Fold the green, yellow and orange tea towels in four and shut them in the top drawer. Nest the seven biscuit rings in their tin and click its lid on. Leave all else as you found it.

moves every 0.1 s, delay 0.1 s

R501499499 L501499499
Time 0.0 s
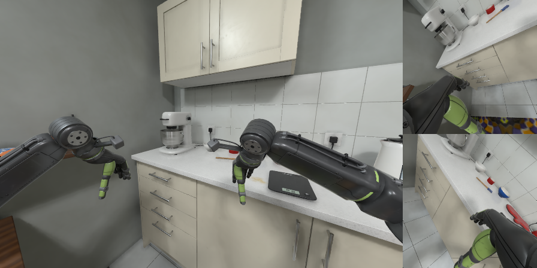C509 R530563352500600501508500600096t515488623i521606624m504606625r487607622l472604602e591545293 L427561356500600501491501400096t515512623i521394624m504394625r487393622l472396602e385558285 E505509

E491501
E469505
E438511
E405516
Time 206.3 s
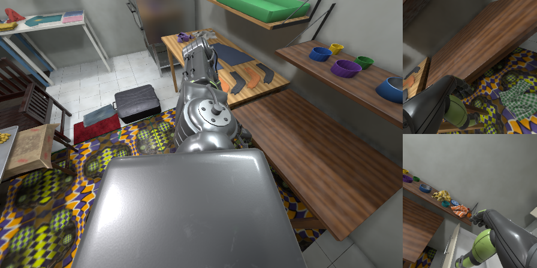C555 R607523199535590525584458535090t515494624i521599625m504599625r487600622l472598606e559536117 L557666344500600500409500460046t515484624i521423626m504423626r487423622l472421609e500556365 E586555

L499549484
L500547485
L501542488501500499500
L500538488
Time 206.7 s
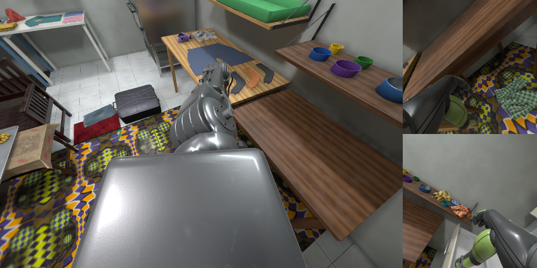C555 R607523199534590525584458535090t515494624i521599625m504599625r487600622l472598606e559536117 L557687338500600499409499460046t515484624i521423626m504423626r487423622l472421609e514573361 E586555

L500530491
L500521493
L499511496
hold
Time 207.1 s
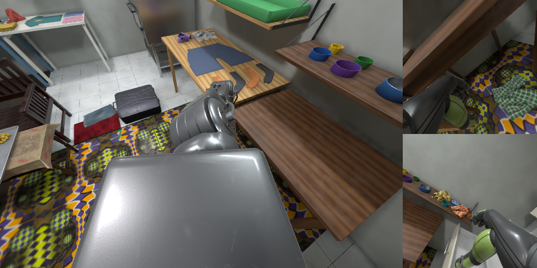C555 R606523199534590525584458535090t515494624i521599625m504599625r487600622l472598606e559536117 L557700335500600500408500460046t515484624i521423626m504423626r487423622l472421609e519585355 E586555

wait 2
L500499500
E498500
E482503
E453507
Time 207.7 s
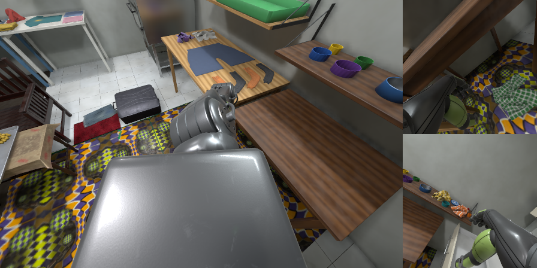C555 R607523199534590525584458535090t515494624i521599625m504599625r487600622l472598606e559536117 L557702334500600500409500460046t515484624i521423626m504423626r487423622l472421609e519586354 E586555

E418513
E390517
E375519
E377519
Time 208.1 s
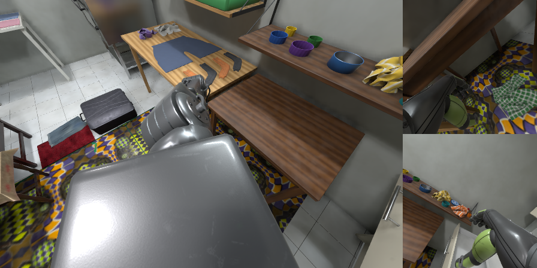C557 R611522231526590534571458557090t515494624i521599625m504599625r487600622l472598606e589535139 L526701347500600500423500436046t515484624i521423626m504423626r487423622l472421609e484585355 E570558

E397516
E431510
hold
hold
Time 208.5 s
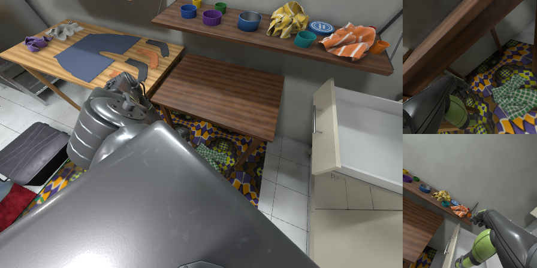C561 R600521282508590542538458583090t515494624i521599625m504599625r487600622l472598606e621534190 L472700347500600500461500408046t515484624i521423626m504423626r487423622l472421609e430584336 E543562

hold
hold
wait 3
R500500498 L500500499
R500503498e500504500 L500503499e503503503
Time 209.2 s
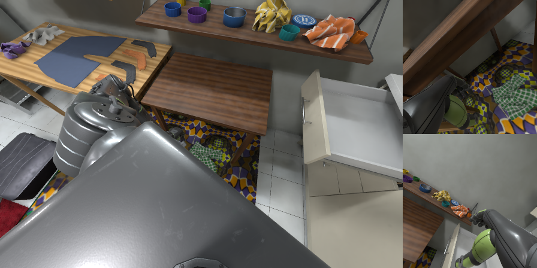C562 R597521287506590542533458584090t515494624i521599625m504599625r487600622l472598606e623534196 L466700346500600500465500406046t515484624i521423626m504423626r487423622l472421609e425584333 E540562

R500507498e500509501 L500507499e503507503
R500511499e500513501 L500511499e501512501
R499514499e500515501 L500514499e500515500
R499518499e500519500 L500518499e500519500
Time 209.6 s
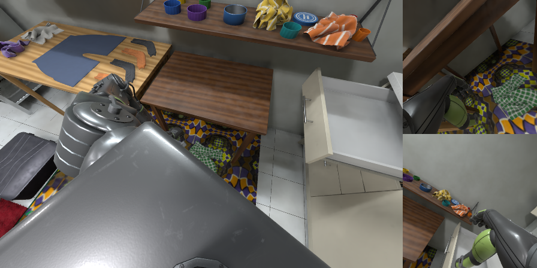C562 R597521287506590542533458585090t515494624i521599625m504599625r487600622l472598606e623535196 L466700346500600500465500406046t515484624i521423626m504423626r487423622l472421609e426584333 E540562

R500521498e500522499 L500521500e500522500
R500525498e500524499 L500524500e501525499
R499525499e500524499 L500524499e502524499
R500523499e500522499 L500523499e502523499
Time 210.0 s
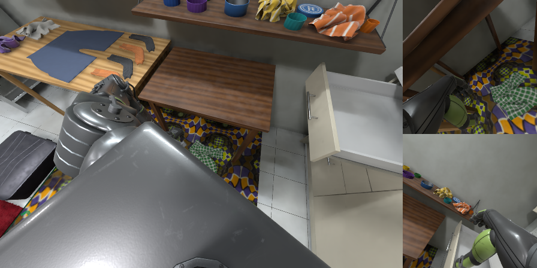C562 R597522287506590542533458585090t515494624i521599625m504599625r487600622l472598606e623534196 L466701346500600500465500406046t515484624i521423626m504423626r487423622l472421609e426584333 E540562

R500519499e500520500 L500519499e500520500
R500518499e500519501 L500518500e499519500
R499519499e500520500 L499519500e500520500
R499519499e500520500 L499518499e500519500
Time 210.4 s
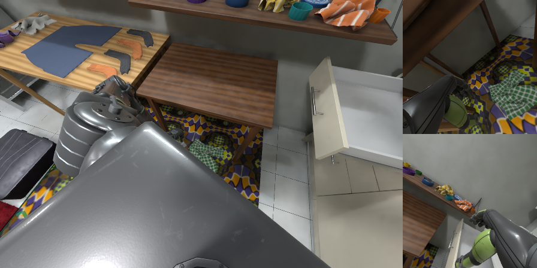C562 R597522287506590543533458584090t515494624i521599625m504599625r487600622l472598606e623535196 L466702346500600500465500406046t515484624i521423626m504423626r487423622l472421609e427585333 E540562

R500518499e500519500 L500517499e500519500
R500518499e500519500 L500517500e500519500
R500518499e500519500 L500518500e500519500
R500518499e500519500 L500518500e500519500
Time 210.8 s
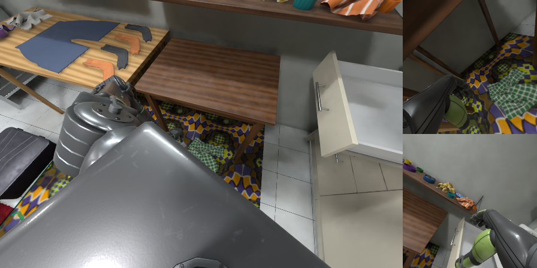C562 R597522287506590543533458584090t515494624i521599625m504599625r487600622l472598606e623535196 L466701346500600500465500406046t515484624i521423626m504423626r487423622l472421609e427585333 E540562

R500518499e500519500 L500518499e500519500
R500518499e500519500 L500518499e500520500
R500519499e500520500 L500519499e500520500
R500519499e500520500 L500519500e500520500
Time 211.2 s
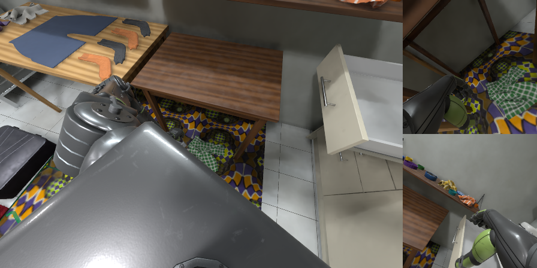C562 R597522287506590543533458584090t515494624i521599625m504599625r487600622l472598606e623535196 L466702346500600500465500406046t515484624i521423626m504423626r487423622l472421609e427585333 E540562

R500518499e500519500 L500518500e500519500
R500518499e500519500 L500518500e500519500
R500518499e500519500 L500518500e500519500
R500518499e500519500 L500518500e500519500
